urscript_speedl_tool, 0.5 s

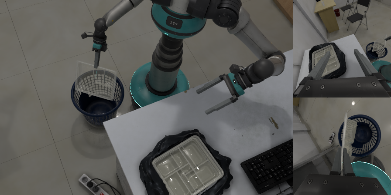R -152 1406 881, -12 87 -48, 25 50 83, 5. L 290 977 481, -76 58 -28, -24 14 96, 80. Camera 1985, 7 89 44, 100 -8 0

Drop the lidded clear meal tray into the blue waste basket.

speedl(in_tool([-0.010, 0.058, 0.045, -0.14, 0.08, 0.11]), a=5) # right
rq_move(255) # right
speedl(in_tool([0.000, 0.000, 0.000, 0.00, 0.00, 0.00]), a=5) # left
rq_move(0) # left
